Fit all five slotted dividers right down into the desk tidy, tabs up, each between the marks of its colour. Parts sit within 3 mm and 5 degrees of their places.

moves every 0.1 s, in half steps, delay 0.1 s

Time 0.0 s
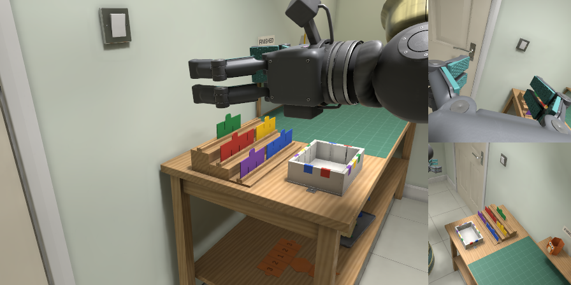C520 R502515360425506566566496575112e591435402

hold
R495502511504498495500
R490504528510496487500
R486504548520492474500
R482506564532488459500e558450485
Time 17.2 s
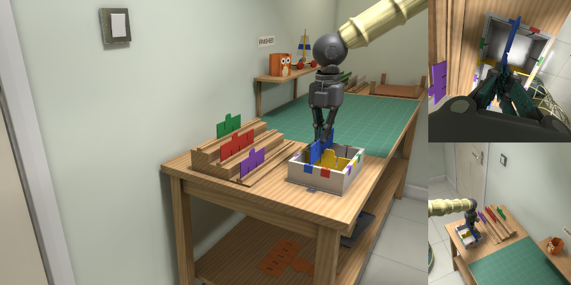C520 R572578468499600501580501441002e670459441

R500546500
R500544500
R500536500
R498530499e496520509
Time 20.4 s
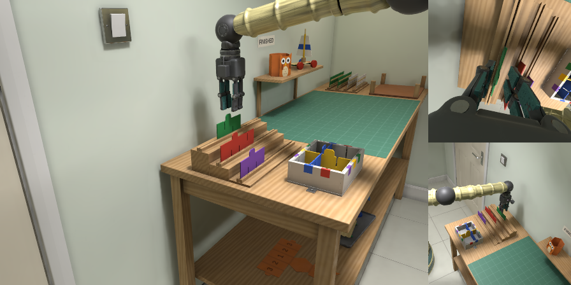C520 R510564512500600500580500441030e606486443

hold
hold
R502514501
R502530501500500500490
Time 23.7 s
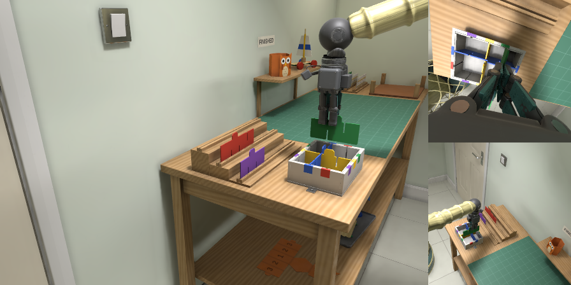C520 R578569478500600500559500581002e688475445

R500506500
hold
hold
R498500499
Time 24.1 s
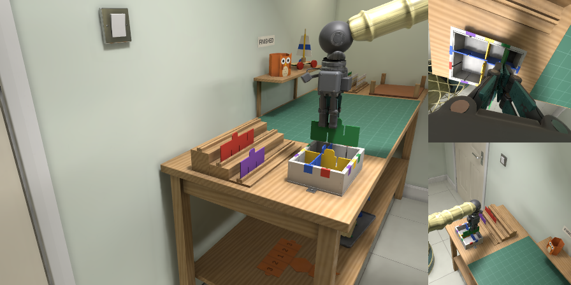C520 R578571478500600500559500581002e687475445

hold
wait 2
R501510498
R501520498502500501500
R501522498
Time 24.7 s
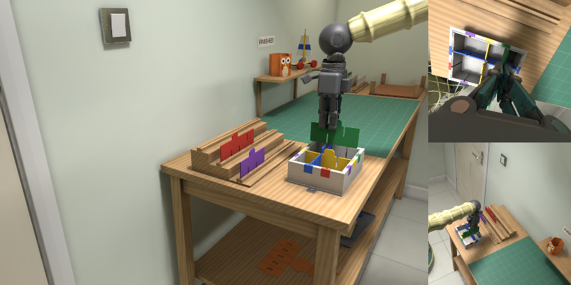C520 R578573477499600500559500581002e687476446

R500514500
R498510499e501510503
R498510499e501510503
R500512500e501508503
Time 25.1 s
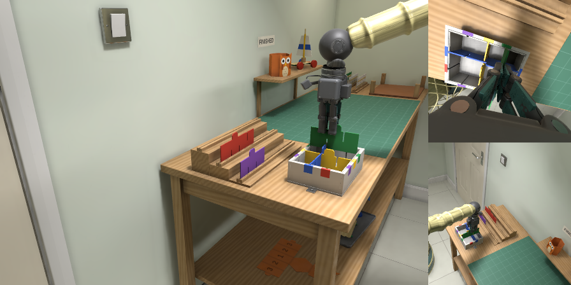C520 R578576477499600501559500581002e687478446

R500512500
hold
hold
hold
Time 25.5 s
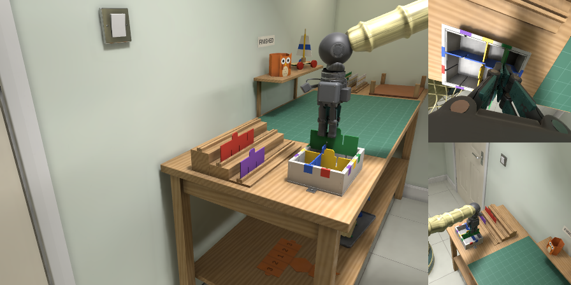C520 R578578477499600501559500581002e687479447

R500518500
R500536500
R498546499
R498544499e494524508
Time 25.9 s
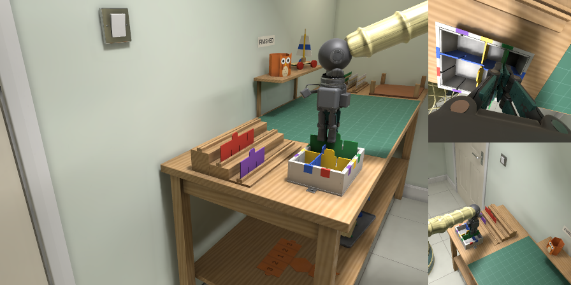C520 R578584478499600500559500581002e685481448

R500536500
R500528500
R498518499
R498510499500500500512
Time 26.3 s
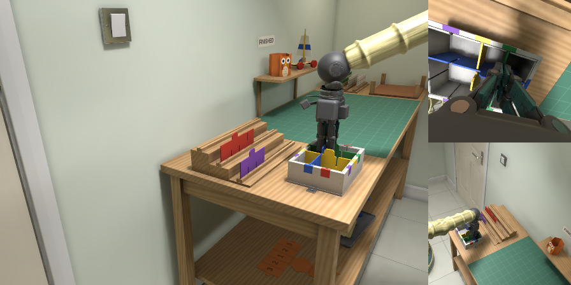C520 R578591478499600501559500581002e684484449

hold
R500504500500500500500
R500502500
R501496498
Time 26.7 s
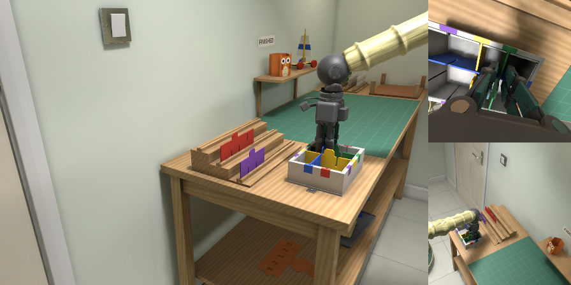C520 R578592478499600501559500581018e684485449

R500476500
R498452499500502500512e508480492
R496422500500506500500e512468488
R486406503500514500500e502456486
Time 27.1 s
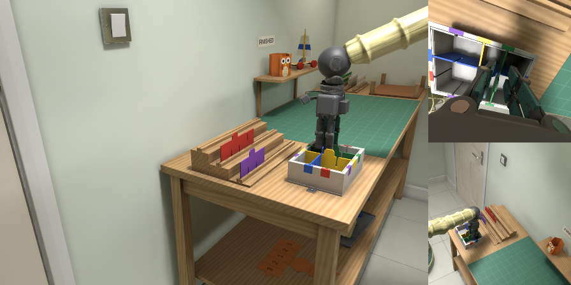C520 R578582478499600501561500579030e686480447

R449414507500534500500e462454493
R410436513501556498500e417460502
R382468518501576498500e381472509
R371492518501586498500e364484509
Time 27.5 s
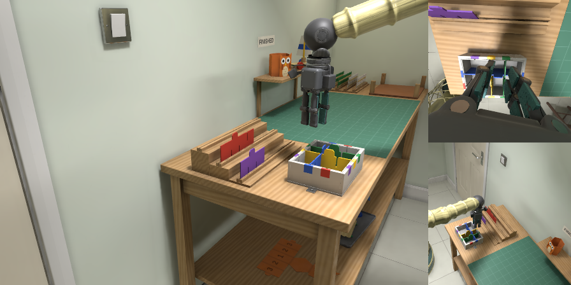C520 R557567481500600501591500542030e670472447

R371504518500588500500e360492503
R369504519500590500500e359498496
R375504520502586501500e368502490
R385506517502584501500e377508488
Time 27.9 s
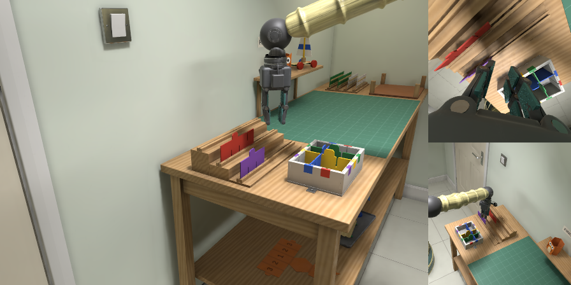C520 R533568485500600500599500485030e640471447

R405508515502572501500e398512486
R426510512502556501500e419514486
R447510508502538501500e444512490
R467510506502522501500e466510494
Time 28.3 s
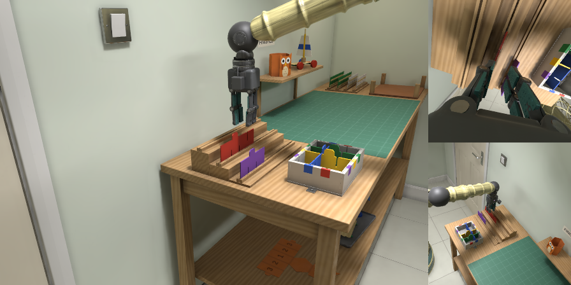C520 R516569487500600499583499444030e621474444

R486510503502510501500e486508498
R497510501
hold
hold
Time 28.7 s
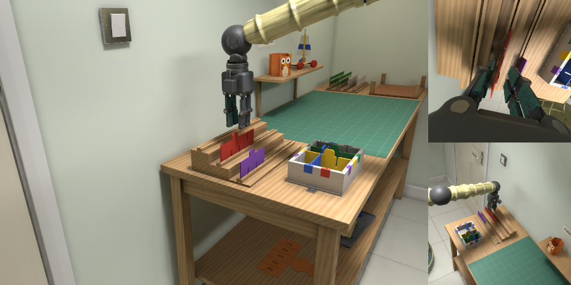C520 R514571488500600500580500440030e618476444

hold
R500516500
R503534499501498503490
R501548498
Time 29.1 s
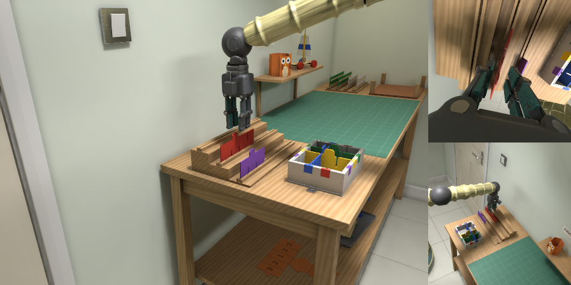C520 R514575488499600500580501441028e618477445

R501548498
R500534500
R500518500502500501480
hold
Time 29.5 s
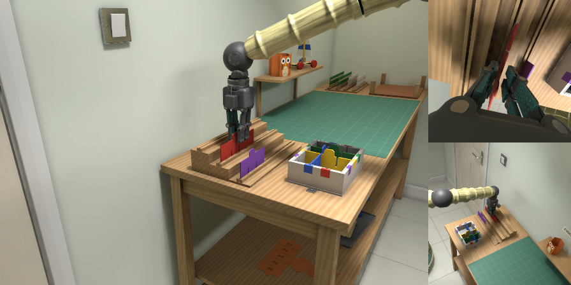C520 R514583488499600501581501441008e617480445

hold
hold
R500498500
R500480500
R503462499500502500500e510484498
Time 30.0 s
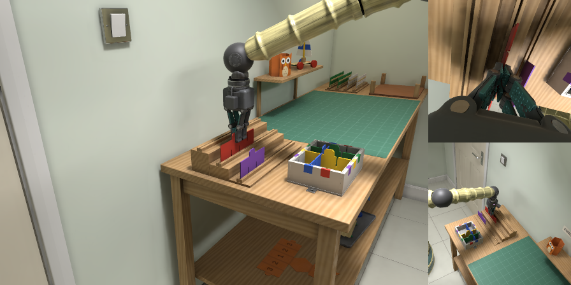C520 R514582488499600501581502441002e618479445

R511454494500516500500e517472496
R525458491501532498500e523460492
R540462486501552498500
R553470481498570499500
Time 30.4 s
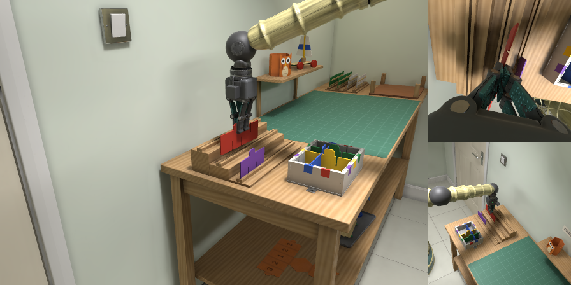C520 R518573486499600502569502428002e623470443

R562476476498578499500
R567484474498580499500e542438478
R567488474500580500500e538440477
R569490475501582498500e533438473
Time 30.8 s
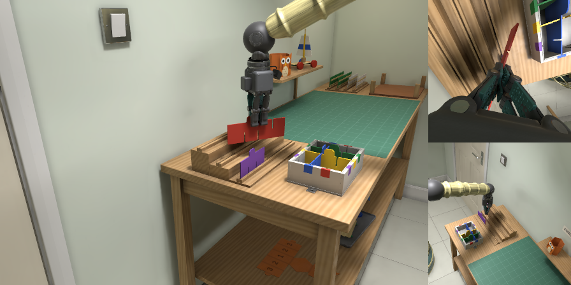C520 R533569480499600501509502400002e632456438

R571492475499582497500
R570494473498582499500
R569496475500582500500
R569496475500582500500e517442459
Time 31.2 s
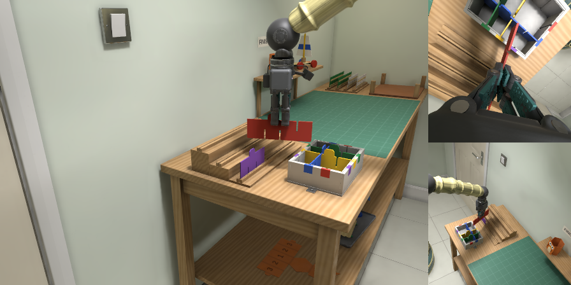C520 R547568475500600501456501410002e637442430

R567496474498580499500e515448459
R569498475499580497500e508448456
R566498476501580498500e499450454
R560496475501582498500
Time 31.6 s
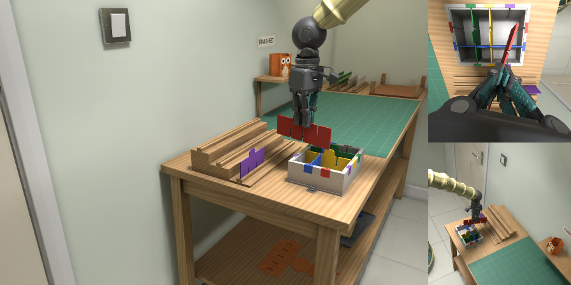C520 R562567469500600500412500453002e640430420

R552498478500580500500
R548500483500580500500
R543500485500578500500e476470460
R536500487501574498500e474474463
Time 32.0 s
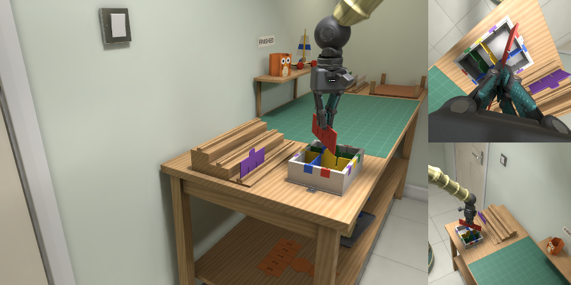C520 R574567465500600500401500513002e635421410

R529502488501564498500e474480470
R524502490500552500500e478486476
R518504494500534500500
R512506496500520500500
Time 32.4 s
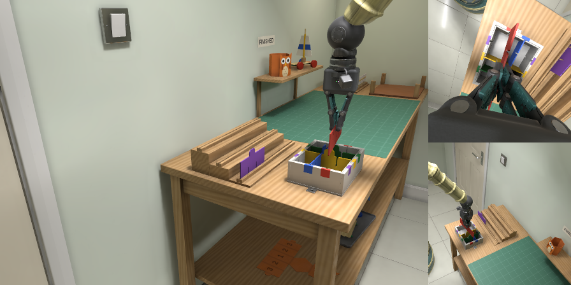C520 R580568463500600500416499555002e631418405

R506508496
R501510498
R500510500
hold
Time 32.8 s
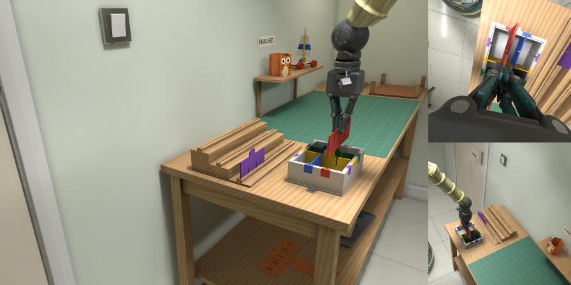C520 R581570462500600500420500559002e630419405

R498502499
hold
hold
hold
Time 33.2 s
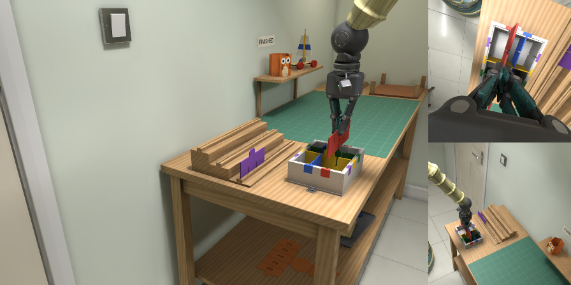C520 R581571462500600500419500559002e629419406

R501514498
R500528496
R500528496
R500518500
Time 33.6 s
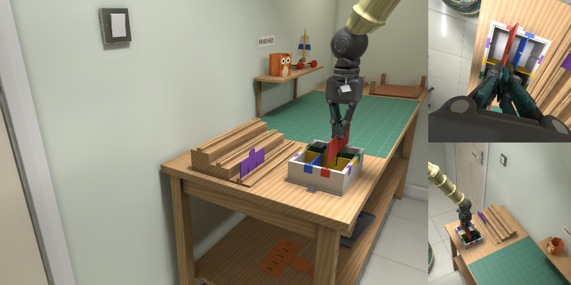C520 R581576462500600500419500559002e627421407

R500510500
R501510498
R501512498
R498512499
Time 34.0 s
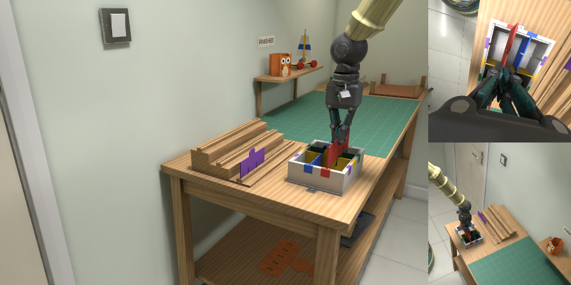C520 R581578461500600500419500559002e626422409

R498508499
hold
hold
R500516500
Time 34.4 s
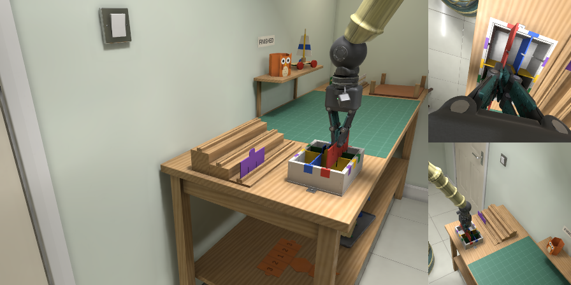C520 R581579461500600501419500559002e625423409

R500534500499500502500
R500544500
R500546500
R498538499
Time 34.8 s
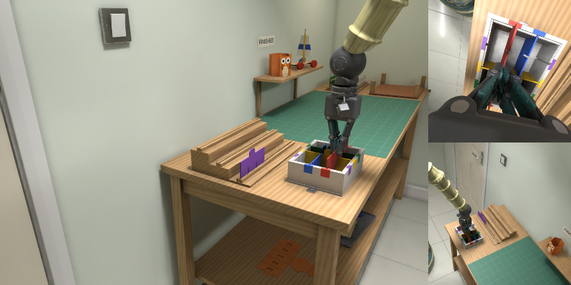C520 R581589462499600500419499559002e623428414

R498528499
R500518500
R500512500500500500512
hold
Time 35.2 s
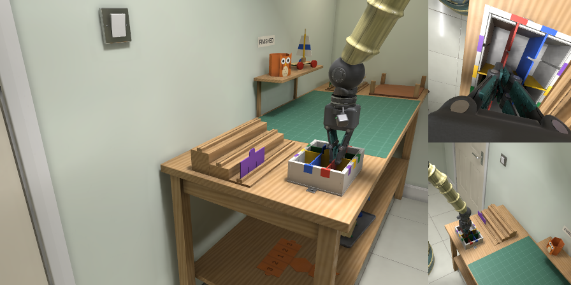C520 R581592462499600500419499559002e620431416

hold
hold
hold
hold
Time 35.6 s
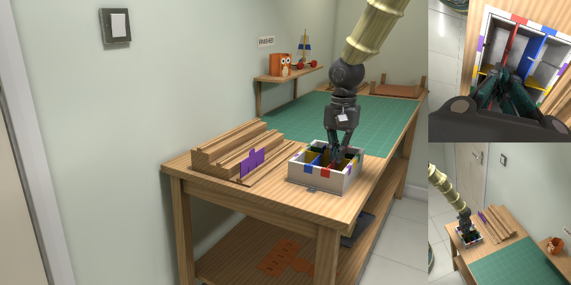C520 R581592462499600500419499559012e620431416

hold
hold
R499494497e508498501
R499476497
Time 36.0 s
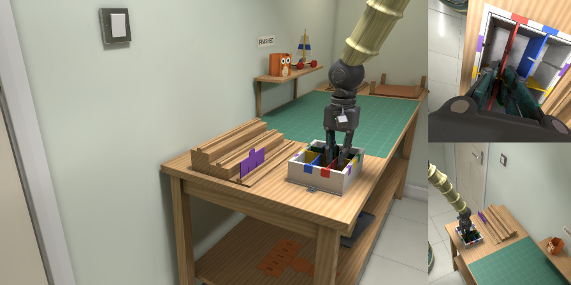C520 R581592461499600500419499559018e621431416

R500454500500500500512
R497428501
R486412503
R452420511
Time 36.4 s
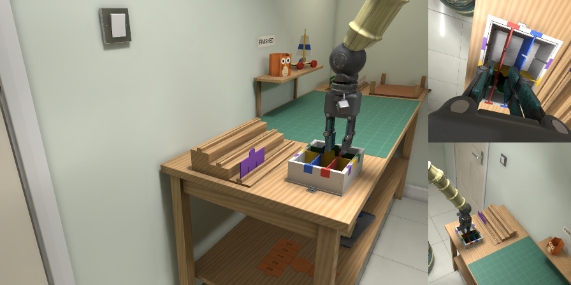C520 R580578462499600501419499559030e626423409

R416442519e475496483
R394480525e446522504
R385508526e428540516
R384520523e422550520
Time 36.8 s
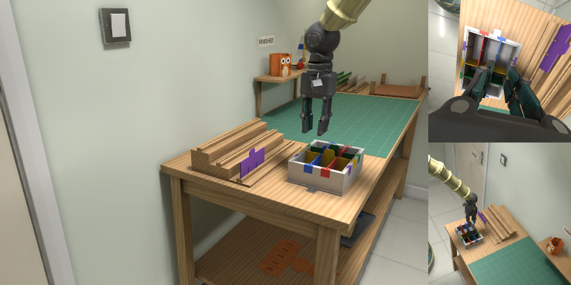C520 R555572467500600500419500559030e615426408

R386522524500502500500e425554519
R398522522e433552515
R409520521e441548512
R423518518e450544510
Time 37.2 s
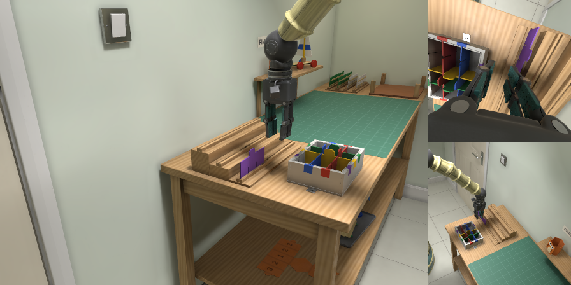C520 R536576472500600499420501560030e600437412

R440518514e462536508
R459516509e474528506
R474512504e483518504
R488512502e492512503
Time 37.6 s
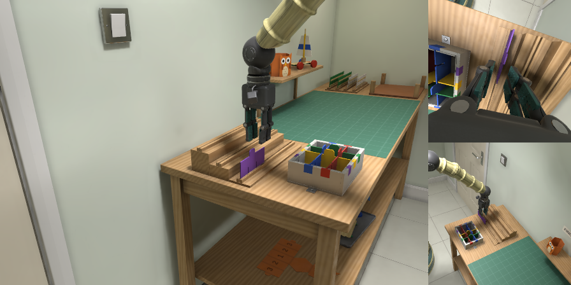C520 R526579474500600500420500560030e593444413

R496508500e497506503
R500504500e499502502
hold
hold
R501516498502498501500
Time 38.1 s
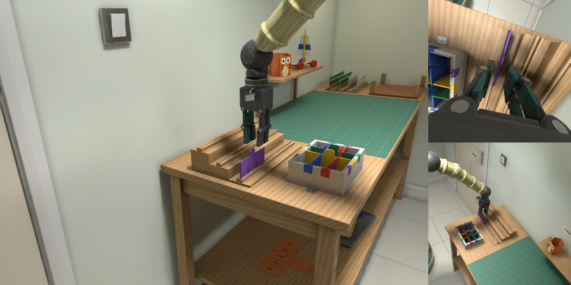C520 R525580474500600500420500560030e593445413

R501532498502498501490
R501542498
R501542498
R501530498
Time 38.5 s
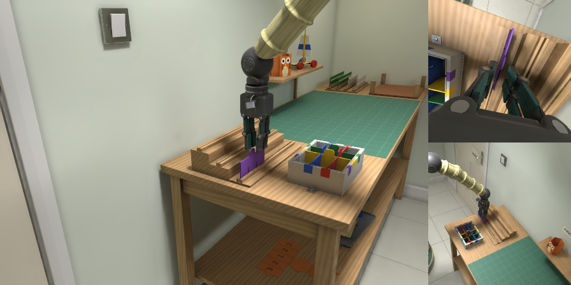C520 R526589474499600500420499559020e591449415

R500516500500500500480
hold
R500502500
hold
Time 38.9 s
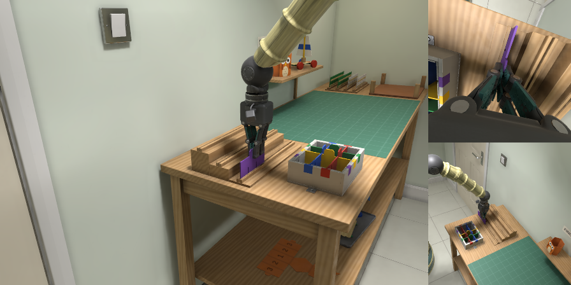C520 R526591474499600500420499559002e590450416

R500498500
R500480500
R503460499500496500500
R516450492500484500500e536464497
R534450486500468500500
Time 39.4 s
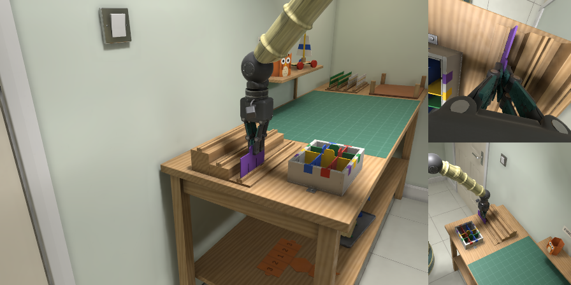C520 R527584473499600501417499555002e594445415

R556454480498448499500
R569458475498432499500
R576462469498424499500
R578464469498422499500e606466516
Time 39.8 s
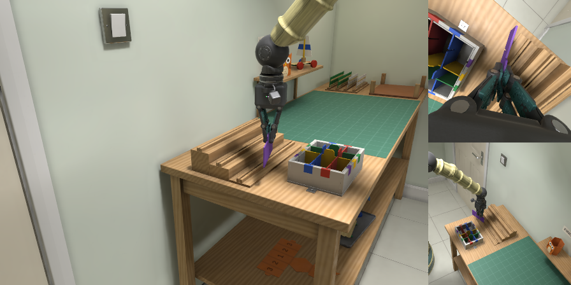C520 R539575469499600501402499518002e612435416

R572468472498420499500e609476519
R569474475498420499500e603484519
R562478476499422497500e594490519
R552484478499426497500
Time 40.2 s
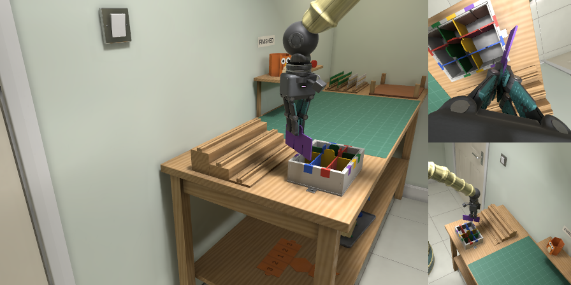C520 R556568462499600501412500452002e634430419

R542492483498436499500
R536500487498448499500
R524508490498466499500
R511512494500480500500
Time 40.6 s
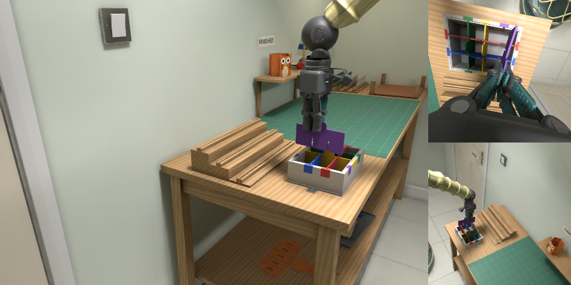C520 R563568459500600500436500423002e646431423

R503514497
R500512500500498500500
R500510500
hold
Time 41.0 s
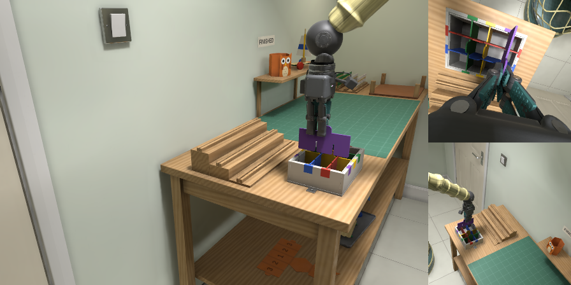C520 R564570459500600500441500419002e646433424

R500502500
hold
hold
R500510500
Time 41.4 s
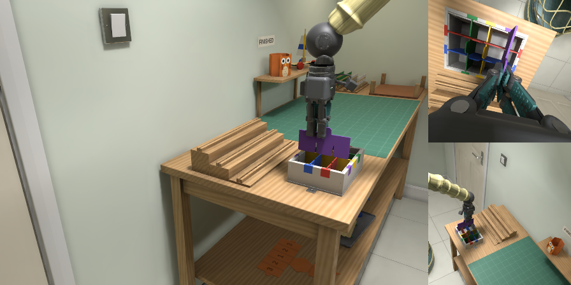C520 R564571459500600500441500420002e646433424

R500520500502500501500
R499520502
R500514500
R500512500
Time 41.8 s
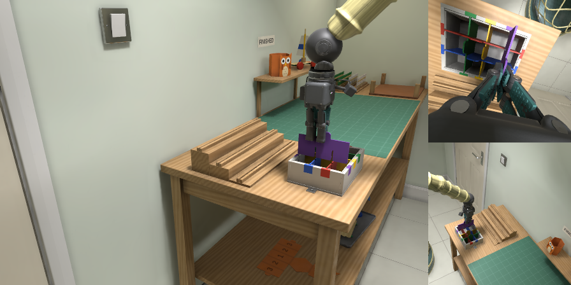C520 R564575459499600501441500420002e644434425

R500512500e501510509
R498512499e501510509
R500510500e498506506
R500508500e497504503
